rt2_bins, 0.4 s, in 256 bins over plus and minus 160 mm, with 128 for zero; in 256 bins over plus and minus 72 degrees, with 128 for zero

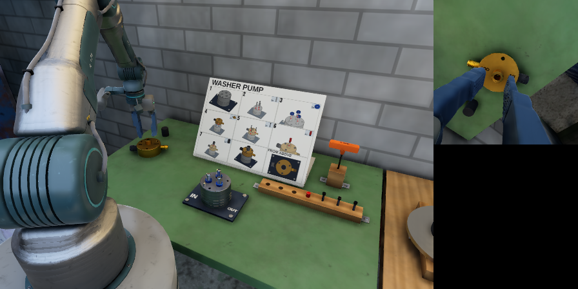R 579 324 83, 1 1 -100, -47 88 0, 36. Base. Camera -146 -342 601, 77 37 -52, 43 -90 -2

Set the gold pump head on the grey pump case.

0 130 125 106 128 128 128 152 128 128 128
